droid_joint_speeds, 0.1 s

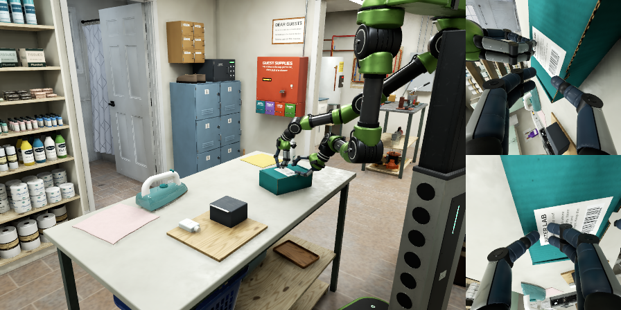R joints -33 42 31 -14 -38 -134, 627 156 109, -10 22 -97, -100 -2 9, 11, tips 0 -14 145, 12 14 147, -12 15 147. L joints -29 -8 95 -24 -81 50, 507 148 127, 80 38 -46, -49 0 -87, 23, tips 0 20 146, 12 -19 147, -12 -19 146. Torso joints 841. Base. Camera -641 1226 671, 82 -49 -29, -52 -86 0

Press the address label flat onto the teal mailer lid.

[-0.13, -0.11, 0.29, -0.46, -0.28, 0.25, 0.82, 0.000, 0.000, 0.000, 0.000, 0.000, 0.000, 0.000, 0.000, 0.000, 0.05, -0.13, 0.19, 0.01, -0.04, -0.08, 0.82, 0.000, 0.000, 0.000, 0.000, 0.000, 0.000, 0.000, 0.000, 0.000, 0.000, 0.000, 0.000, 0.00]
